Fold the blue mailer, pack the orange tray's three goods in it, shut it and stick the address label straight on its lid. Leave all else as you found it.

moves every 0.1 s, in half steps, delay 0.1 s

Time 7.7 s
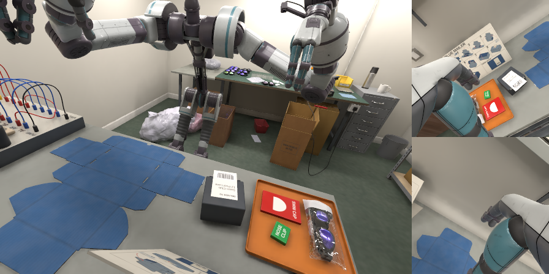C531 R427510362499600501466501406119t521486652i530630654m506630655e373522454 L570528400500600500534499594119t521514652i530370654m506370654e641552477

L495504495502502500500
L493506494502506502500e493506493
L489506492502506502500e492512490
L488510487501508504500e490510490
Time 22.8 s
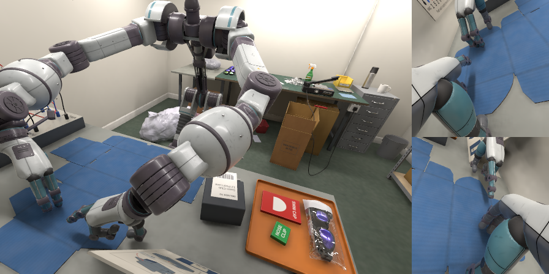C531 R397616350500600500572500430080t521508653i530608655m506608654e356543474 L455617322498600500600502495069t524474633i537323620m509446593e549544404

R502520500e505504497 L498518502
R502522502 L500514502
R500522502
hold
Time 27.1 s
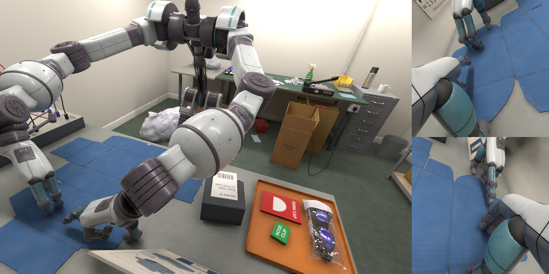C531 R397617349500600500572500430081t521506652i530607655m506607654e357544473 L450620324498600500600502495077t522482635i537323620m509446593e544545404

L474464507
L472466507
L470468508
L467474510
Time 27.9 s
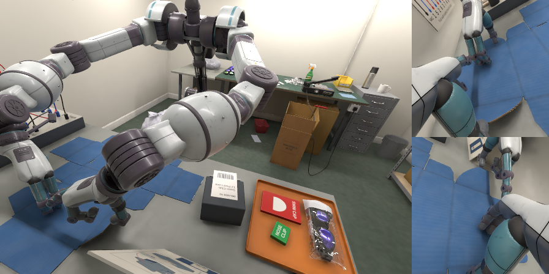C531 R397617349500600500572500430081t520505652i529605655m506608654e357544474 L444607326499600500600501495077t521482634i537323620m509446593e544540403

L509508494
L531502486e524496501
L555498479e536492501
R502516500 L570492478498496500500e551490502
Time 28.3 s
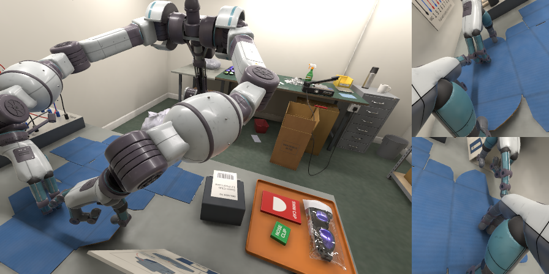C531 R397617349500600500572500430081t521505652i530606655m506608654e356544474 L448607324499600500600501495070t524475633i537323620m509446593e548539403

R502494502 L577498503493488494500e594490511
R505470507498498500500 L579504533488478489500e631482521
R514456529493494503500i500501500 L584506558483472484500
R526458562486490507500t500500501i500502500 L583506572481468484500
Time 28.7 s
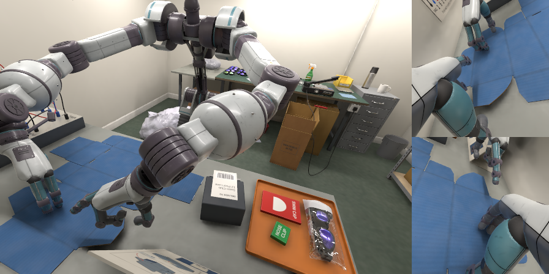C531 R397615350500600500572499431079t521508653i530607655m506608654e355542474 L463607325504600495600497504069t524474633i537323620m509446593e565537405

R537476597480484510500e428486583 L576508577481468484500
R528490573484488507500t500499500i500501500 L545506548487480491500
R510500529 L513504517496494497500
hold
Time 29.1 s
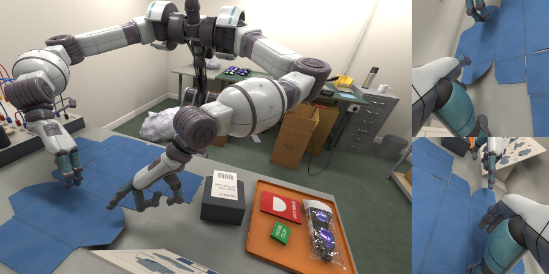C531 R403608365494599487578497437079t521508654i530608655m506608654e343539488 L479607338516597483596489526069t524474633i537323620m509446593e588531412

hold
hold
hold
hold
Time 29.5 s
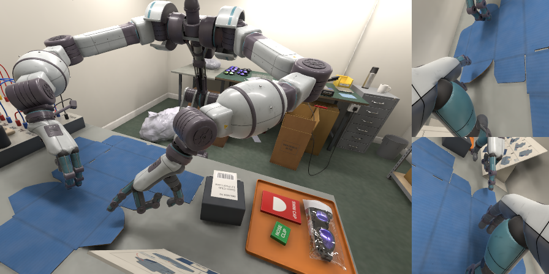C531 R403609364495599488578497437080t521508653i530608655m506608654e343539488 L478608337517597484596488526069t524474633i537323620m509446593e588531412

L500502500
hold
hold
hold
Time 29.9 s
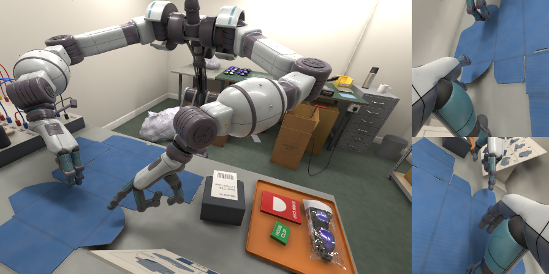C531 R403608364495599488578496437080t521508653i530608655m506608654e343539488 L478608338517597484596488525069t524474633i537323620m509446593e588531412

hold
hold
R500500500 L500500500
hold
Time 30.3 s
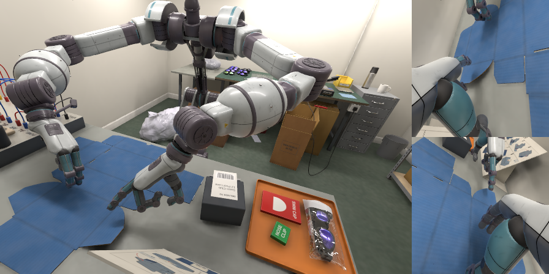C531 R403608364495599488578496437080t521508653i530608655m506608654e343539488 L478608338517597484596488525069t524474633i537323620m509446593e588531412

hold
R511500525495496503500 L517502516496492497500
R523500556489490506500 L536504532491484492500
R538498594480484510500 L559508553484476487500
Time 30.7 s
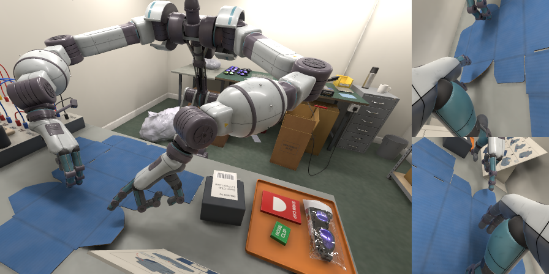C531 R404608366494599487579496438080t521508653i530608655m506608654e342539489 L480608339518597483595487528069t524474633i537323620m509446593e590530413

R549494620473478513500e449496592 L567508563483474484500
R554496634471476512500e449496598 L546506544488482489500
R555496632471476512500e458502596 L515502515
R552504627473478513500e469510592 L500504500500498498500
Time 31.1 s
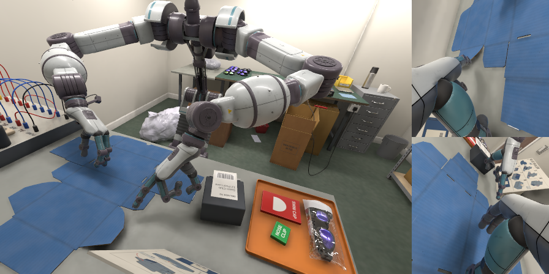C531 R413607388488594467587494451080t521508653i530608655m506608654e332539507 L492609349529593477588484544069t524474633i537323620m509446593e601529419

R546508614477480512500
R531528578484486507500
R516544540493492503500
R505534513498496502500
